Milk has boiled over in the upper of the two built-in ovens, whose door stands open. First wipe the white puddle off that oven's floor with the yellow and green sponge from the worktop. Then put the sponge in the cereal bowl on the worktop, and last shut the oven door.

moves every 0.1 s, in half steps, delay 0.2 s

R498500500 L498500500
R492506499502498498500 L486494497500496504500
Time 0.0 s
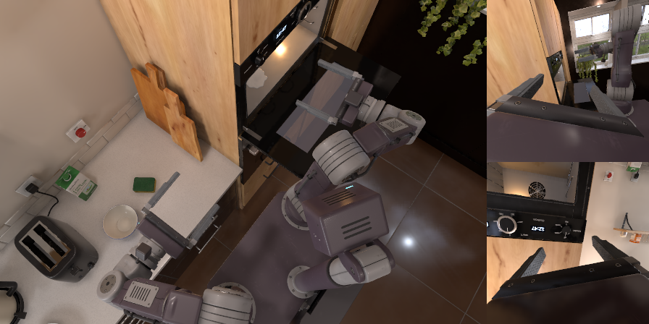C569 R538702383415507552453533418110e547672317 L469702308555507583575539447110e488672240

R482516496505492491500 L467486491501490512500
R469530493509486485500 L446478485502484518500
R459544488510482481500 L430470482502480524500
R451554486514478477500 L422466481502478526500
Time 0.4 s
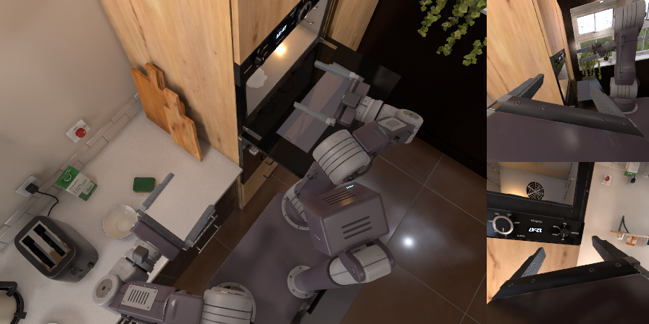C569 R535706382412510547459538417110e547672318 L463699306549511587575545452110e489672240

R446558485516476476500 L424466479502478526500
R446558485516476476500 L436472484502482522500
R448560485516476474497 L455480488501486516500
R448560485518474474500 L473488494503492508500
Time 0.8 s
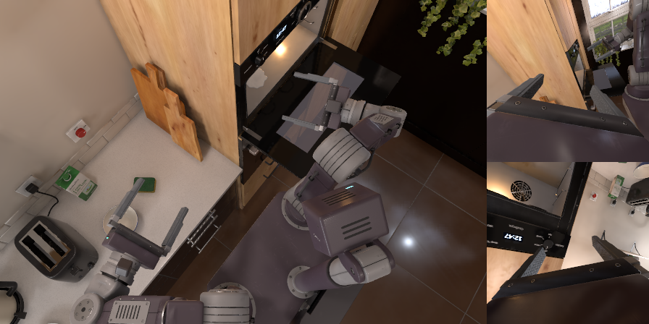C569 R524718379408520534481553417110e547672319 L448693302533518593571559463110e488672240

R448558485518474476496
R449556487518474478500
R447556489520476480500 L498500500
R447556489522476480500
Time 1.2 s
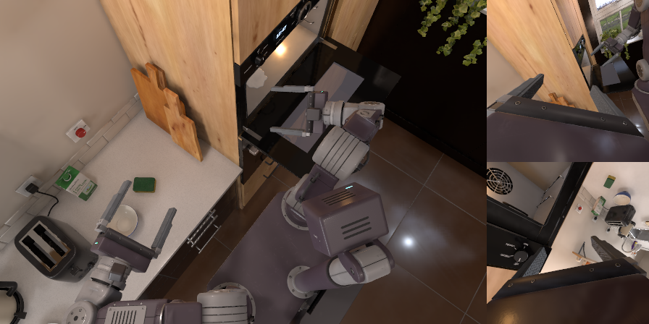C569 R513731376407532519507565424106e547672320 L445691301529518594570562466110e488672240

R445554487522474482497
R443552487522474482500
R443552489523476484500
R443552491523476484500
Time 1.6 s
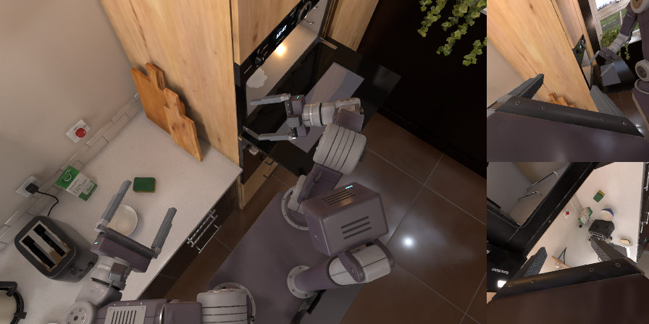C569 R499744373410543506532575442103e546672323 L445691301529518594571562466110e488672240

R441550491525476486500
R441548491525476488500
R439546491525476488496
R439544491527476488500
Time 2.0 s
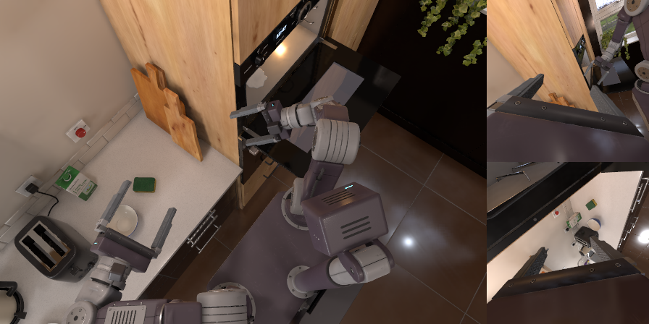C569 R488754371414550499547579461103e544673328 L445691301529518594571562466110e488672240

R437544492527476490495
R437542492527476490500
R437542492527476490500
R437540492527476492500
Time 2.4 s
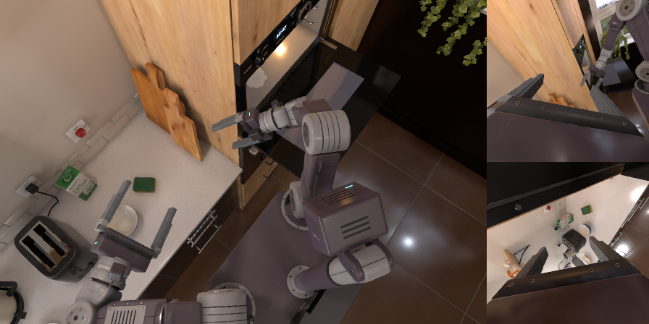C569 R475764369419558494559580487098e539675334 L445691301529518594571562466110e488672240

R435540492528478494497
R435540494530478493500
R437540492527476492500
R437540494527476492500
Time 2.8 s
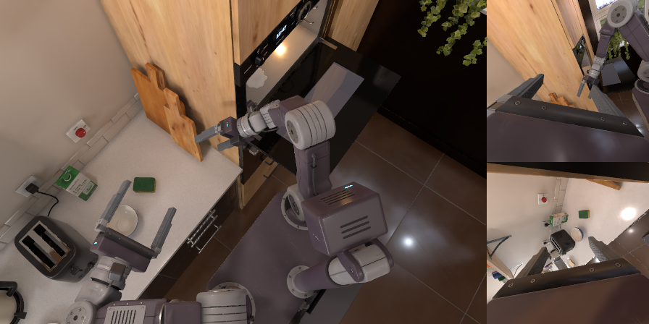C569 R461773367424565492563576514095e530677339 L445691301529518594571562466110e488672240

R435540496528476494497
R434538498528474496500
R434538500528474496500
R434538500528474496500
